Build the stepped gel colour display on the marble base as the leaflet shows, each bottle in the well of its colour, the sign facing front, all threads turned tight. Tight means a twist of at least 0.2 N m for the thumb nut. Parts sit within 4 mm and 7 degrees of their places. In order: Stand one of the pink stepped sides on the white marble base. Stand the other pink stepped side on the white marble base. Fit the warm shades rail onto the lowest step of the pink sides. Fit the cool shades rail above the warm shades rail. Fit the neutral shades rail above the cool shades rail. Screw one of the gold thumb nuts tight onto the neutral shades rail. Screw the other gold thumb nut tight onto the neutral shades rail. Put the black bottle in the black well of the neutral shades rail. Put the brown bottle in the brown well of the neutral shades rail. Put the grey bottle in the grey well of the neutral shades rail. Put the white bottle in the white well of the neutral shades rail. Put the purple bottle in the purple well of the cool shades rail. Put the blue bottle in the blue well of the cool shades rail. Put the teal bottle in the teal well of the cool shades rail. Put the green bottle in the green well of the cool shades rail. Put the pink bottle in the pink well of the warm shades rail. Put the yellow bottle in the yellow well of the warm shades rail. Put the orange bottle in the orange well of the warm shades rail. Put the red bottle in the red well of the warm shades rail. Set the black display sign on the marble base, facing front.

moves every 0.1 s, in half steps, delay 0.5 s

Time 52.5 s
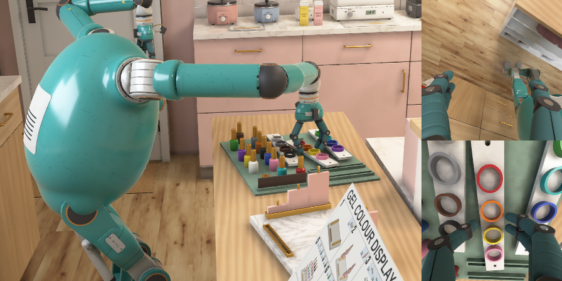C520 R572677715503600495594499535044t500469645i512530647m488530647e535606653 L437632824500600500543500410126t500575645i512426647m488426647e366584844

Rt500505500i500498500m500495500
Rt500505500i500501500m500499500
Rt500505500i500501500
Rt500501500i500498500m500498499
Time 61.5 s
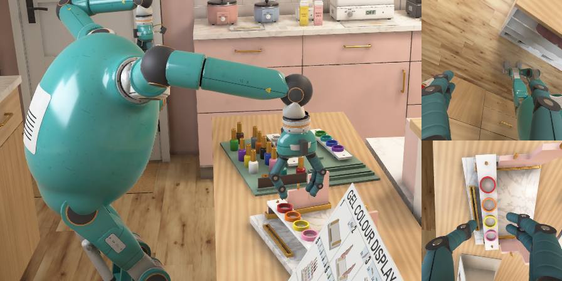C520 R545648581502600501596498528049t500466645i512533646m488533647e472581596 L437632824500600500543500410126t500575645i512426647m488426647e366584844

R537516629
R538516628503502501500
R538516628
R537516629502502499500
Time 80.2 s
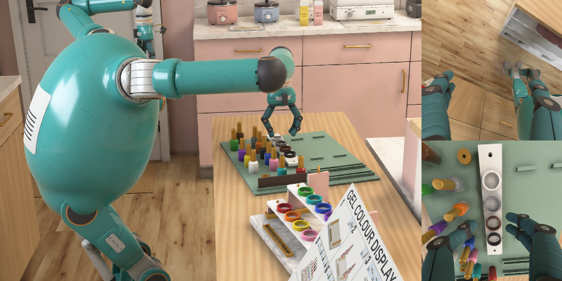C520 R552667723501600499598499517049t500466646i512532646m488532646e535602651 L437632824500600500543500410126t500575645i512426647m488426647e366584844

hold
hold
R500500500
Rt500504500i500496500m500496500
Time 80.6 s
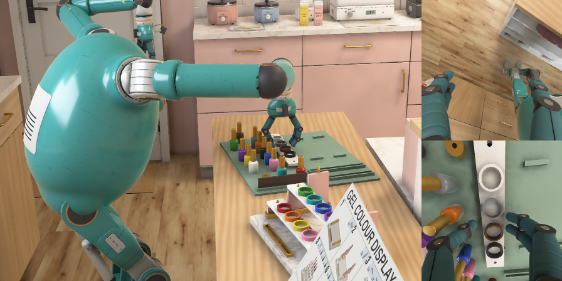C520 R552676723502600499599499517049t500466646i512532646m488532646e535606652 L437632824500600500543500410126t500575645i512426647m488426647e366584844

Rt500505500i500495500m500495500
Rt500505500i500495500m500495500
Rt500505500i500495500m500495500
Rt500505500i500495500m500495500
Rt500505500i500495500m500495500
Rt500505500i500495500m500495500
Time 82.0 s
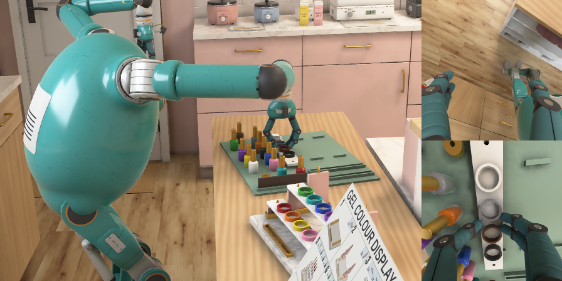C520 R552676723502600499599498517030t500475646i512522647m488522647e535607652 L437632824500600500543500410126t500575645i512426647m488426647e366584844

R500500500e501492502
R500496500
R500490500
R500484500
R500484500
R501484502
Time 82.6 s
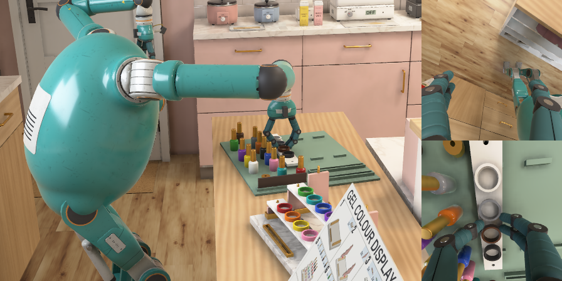C520 R552676723502600499599499517026t500478645i512521646m488521646e535607652 L437632824500600500543500410126t500575645i512426647m488426647e366584844

R501488502
R500494500
hold
R500498500
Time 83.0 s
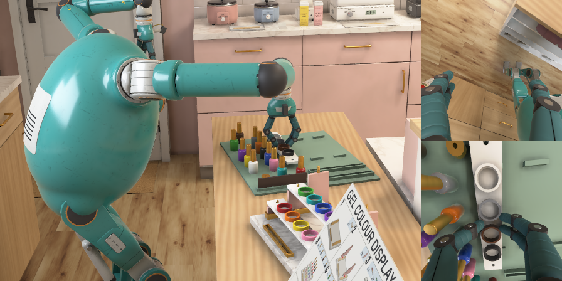C520 R552674723502600499599499517026t500478645i512521646m488521646e535605652 L437632824500600500543500410126t500575645i512426647m488426647e366584844

hold
hold
hold
R500488500
R501470497
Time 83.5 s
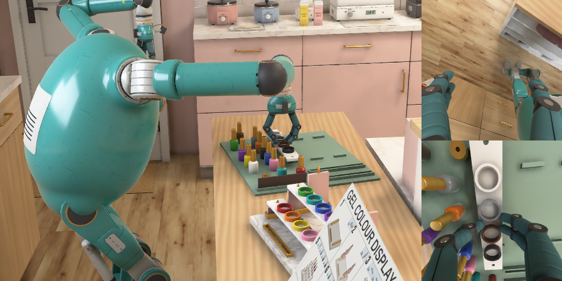C520 R552672723502600499599499517026t500478645i512521646m488521646e535604652 L437632824500600500543500410126t500575645i512426647m488426647e366584844

R502444492499500498500
R507426480
R520418450
R532422415
R542442391500498500500e461464419
R544464379
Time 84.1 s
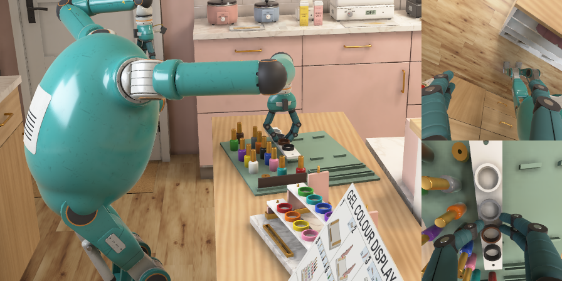C520 R552669723502600499599499517026t500478645i512521646m488521646e535603651 L437632824500600500543500410126t500575645i512426647m488426647e366584844

R541476373500496500500
R534480370
R527480370500496500500
R519480367498496501500
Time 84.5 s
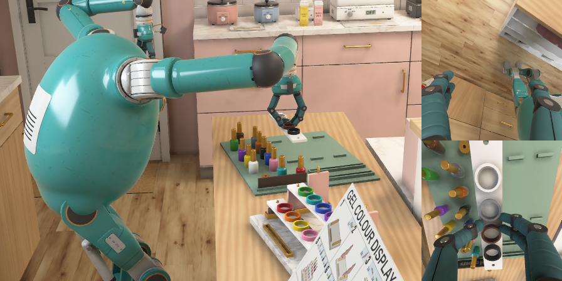C520 R556653713502600499598498517026t500478645i512521646m488521646e531595642 L437632824500600500543500410126t500575645i512426647m488426647e366584844

R513480366497496499500
R509480366499496498500
R506480365500496500500
R504480366498496501500
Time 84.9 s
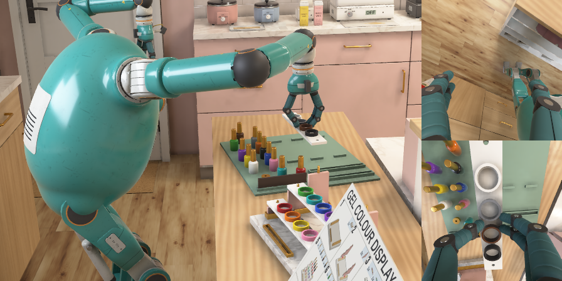C520 R564647686502600500598498520026t500478645i512521646m488521646e521591624 L437632824500600500543500410126t500575645i512426647m488426647e366584844

R503480367498496501500
R503480367500496500500
R503480365500496500500
R503482365
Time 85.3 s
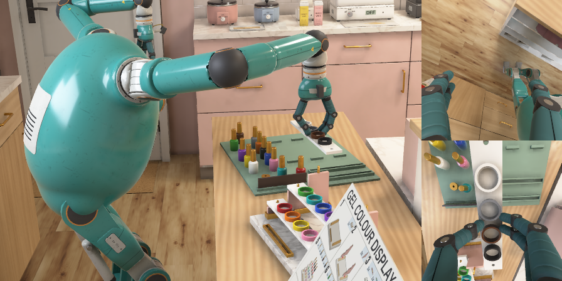C520 R568642657502600500597498523026t500478645i512521646m488521646e507586611 L437632824500600500543500410126t500575645i512426647m488426647e366584844

R503484365497498499500
R503492367497498499500
R503510383498498501500
R503528408
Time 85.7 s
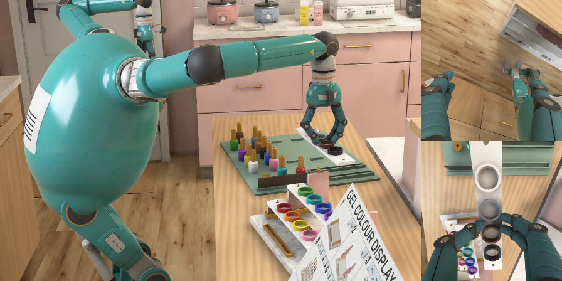C520 R568638628502600501597498526026t500478645i512521646m488521646e496582605 L437632824500600500543500410126t500575645i512426647m488426647e366584844

R502534446
R500532479
R501518497
hold
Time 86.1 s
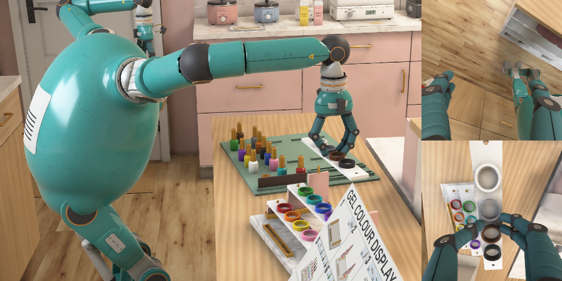C520 R569635598502600501596498527026t500478645i512521646m488521646e493581604 L437632824500600500543500410126t500575645i512426647m488426647e366584844

hold
hold
hold
hold
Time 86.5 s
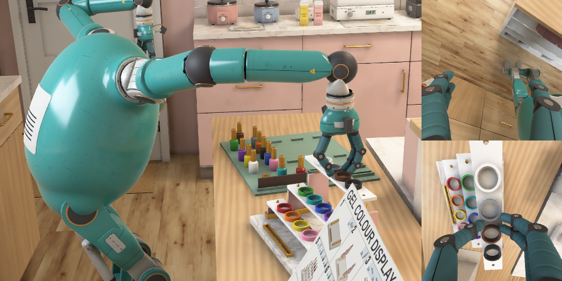C520 R569641585501600501596498528026t500478645i512521646m488521646e496583604 L437632824500600500543500410126t500575645i512426647m488426647e366584844

hold
R502500499502500499500
R506502499
R509504500504502500500
R508506502
R504508502
R501508502
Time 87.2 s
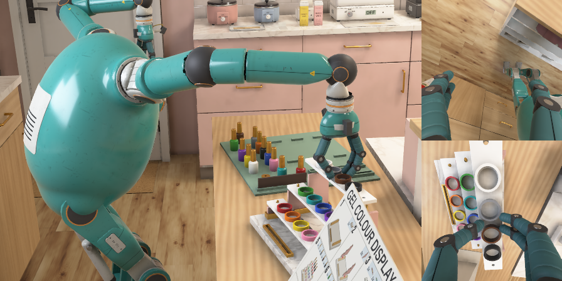C520 R569642585502600500596498528026t500478645i512521646m488521646e496584604 L437632824500600500543500410126t500575645i512426647m488426647e366584844

R500508500
R500510500
R500510500
R498510501
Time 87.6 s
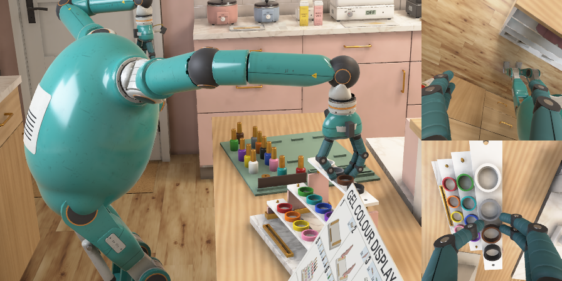C520 R570643585502600503596497527026t500478645i512521646m488521646e498585605 L437632824500600500543500410126t500575645i512426647m488426647e366584844

R498510501
R499512498
R499510498
R500510500
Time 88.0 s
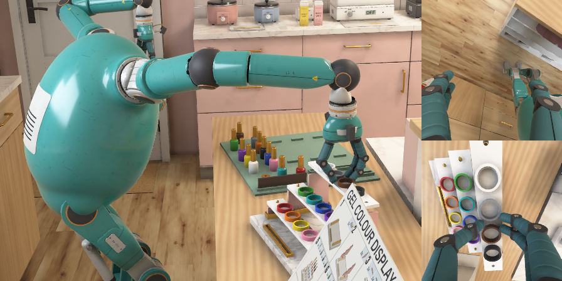C520 R571645586502600503596497527026t500478645i512521646m488521646e498585605 L437632824500600500543500410126t500575645i512426647m488426647e366584844

R500508500
hold
R500500500
hold
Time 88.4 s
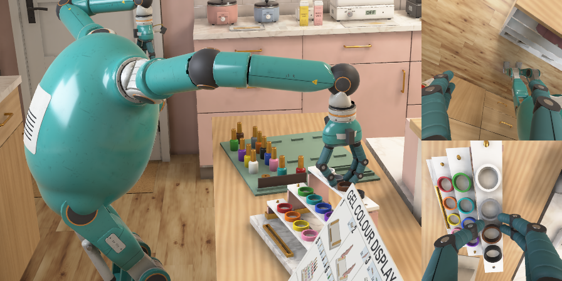C520 R571647586502600503596497527024t500479645i512518645m488522646e498585605 L437632824500600500543500410126t500575645i512426647m488426647e366584844

hold
hold
hold
hold
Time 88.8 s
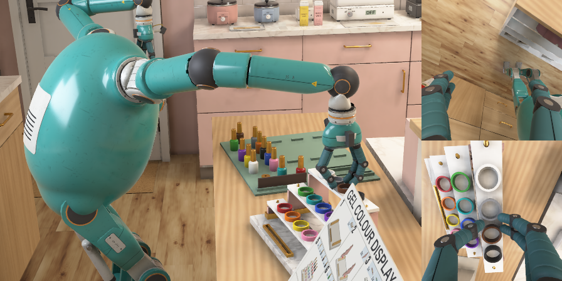C520 R570648586502600502596497527024t500479645i512518645m488522646e498585605 L437632824500600500543500410126t500575645i512426647m488426647e366584844

hold
R502500499
hold
R503502501
R502502503
hold
R499500503
R498502501
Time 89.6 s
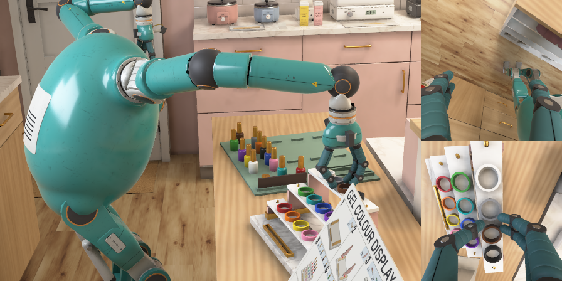C520 R571648585502600502596497527024t500479645i512518645m488522646e498585605 L437632824500600500543500410126t500575645i512426647m488426647e366584844

R497502499
R496502498
hold
R498500497
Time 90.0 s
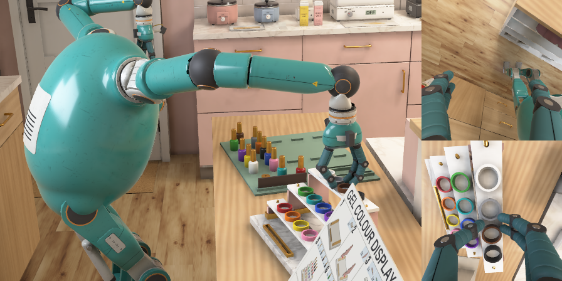C520 R571648586502600502596498527024t500479645i512518645m488522646e498585605 L437632824500600500543500410126t500575645i512426647m488426647e366584844

R500502496
R501502495
R502502496
R503502498
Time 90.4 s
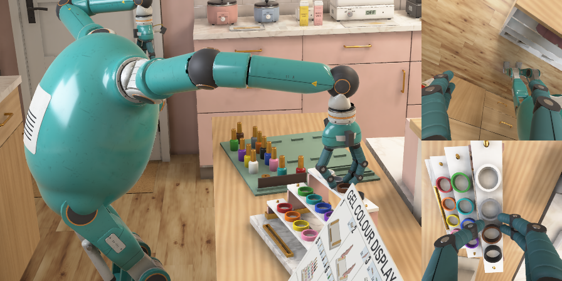C520 R570648586502600502596497527024t500479645i512518645m488522646e497585605 L437632824500600500543500410126t500575645i512426647m488426647e366584844

R503502501
R502500503
R500500504
hold
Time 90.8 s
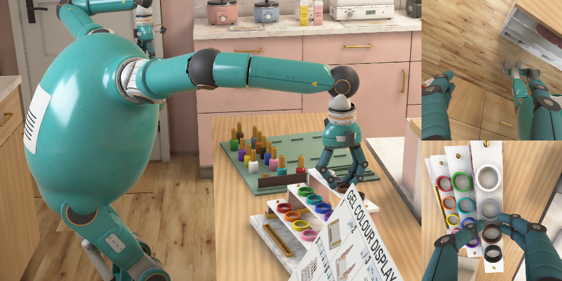C520 R570648585502600503596497527024t500479645i512518645m488522646e498585605 L437632824500600500543500410126t500575645i512426647m488426647e366584844

R500502500
hold
hold
hold
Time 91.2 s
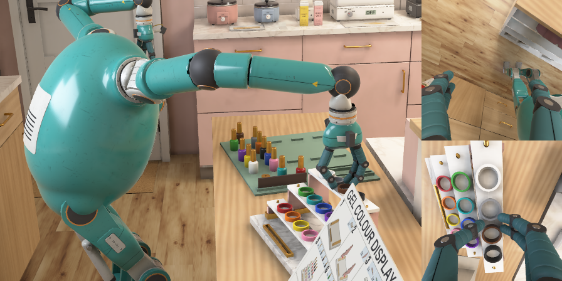C520 R571648585502600502596498527024t500479645i512518645m488522646e498585605 L437632824500600500543500410126t500575645i512426647m488426647e366584844

hold
R500506500
R500508500
hold
R502500499
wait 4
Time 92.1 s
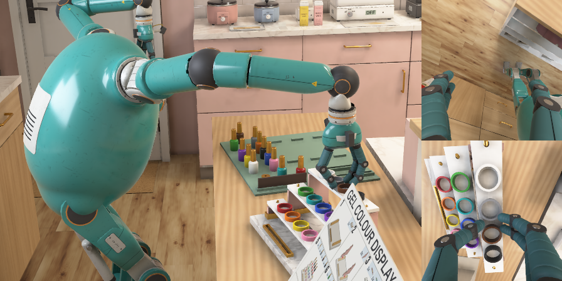C520 R571648586502600502596497527024t500479644i512518645m488522646e498585605 L437632824501600500543500410126t500575645i512426647m488426647e366584844

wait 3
R502502499
hold
R501502502
hold
R499502503
hold
R498502501
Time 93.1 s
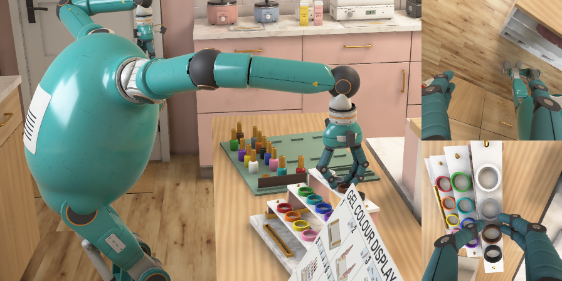C520 R571648585502600502596497527024t500479645i512518645m488522646e498585605 L437632824500600500543500410126t500575645i512426647m488426647e366584844

R497502499
R496502498
R498502497
R500502496
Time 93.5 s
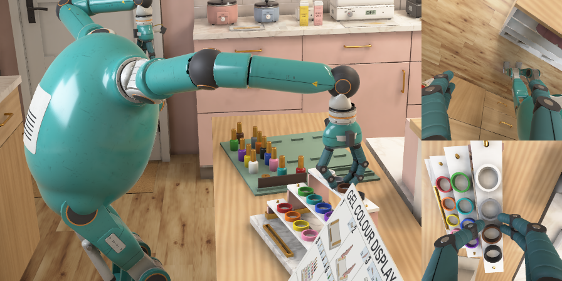C520 R571648586502600502596497527024t500479645i512518645m488522646e498585605 L437632824500600500543500410126t500575645i512426647m488426647e366584844

hold
R501502497
R502502496
R503502498
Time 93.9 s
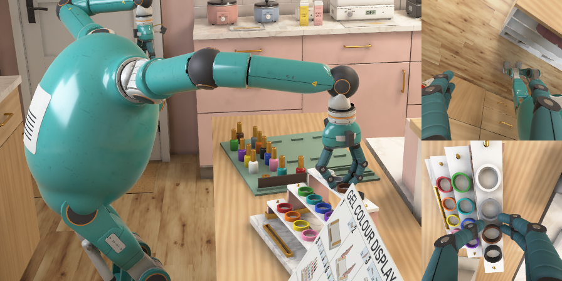C520 R570648586502600502596497527024t500479644i512518645m488522646e497585605 L437632824500600500543500410126t500575645i512426647m488426647e366584844

R503500501
R502502503
hold
R498498501
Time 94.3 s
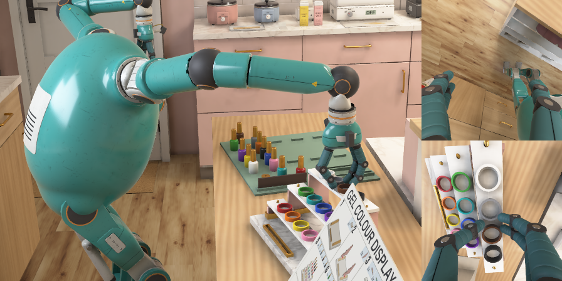C520 R570648585502600503596497527024t500479645i512518645m488522646e498585605 L437632824500600500543500410126t500575645i512426647m488426647e366584844

R497498499
hold
R500502500
hold
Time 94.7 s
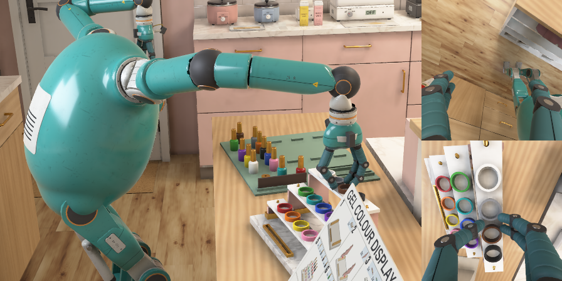C520 R571649586502600503596498527024t500479645i512518645m488522646e498586605 L437632824500600500543500410126t500575645i512426647m488426647e366584844

hold
hold
R500500500t500517493i500490496m500486495
Rt500505498i500500499m500496498
